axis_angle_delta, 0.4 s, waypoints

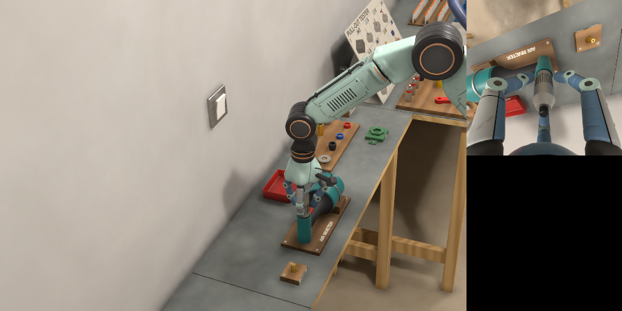R 480 173 952, 1 0 -100, 63 77 1, 38, tips 0 -27 146, 23 14 147, -23 13 146. Base. Camera -221 1320 1983, 52 -66 -54, -81 -58 -8

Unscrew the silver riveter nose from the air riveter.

position: 0.0 0.0 0.0; rotation: 0.02 0.00 -1.00 51.9; gripper: 3.8; thumb: 0.0 0.0 0.0; index: 0.0 0.0 0.0; middle: 0.0 0.1 0.0
